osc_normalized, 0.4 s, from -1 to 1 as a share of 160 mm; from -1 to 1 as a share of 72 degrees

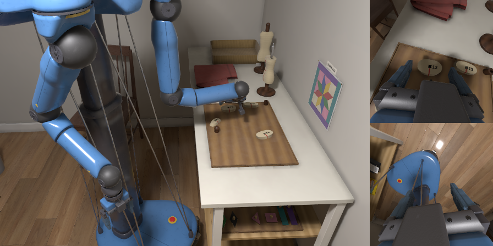R 92 -216 732, 0 0 -100, -27 -96 0, 94. L 222 559 873, -42 57 -71, 80 60 0, 94. Base. Camera 686 -695 1683, -42 70 -58, 87 50 -3

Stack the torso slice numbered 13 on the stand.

[0.000, 0.000, 0.000, 0.000, 0.000, 0.000, -1.00, -0.021, 0.026, -0.037, 0.000, 0.000, 0.000, -0.99, 0.000, 0.000, 0.000]
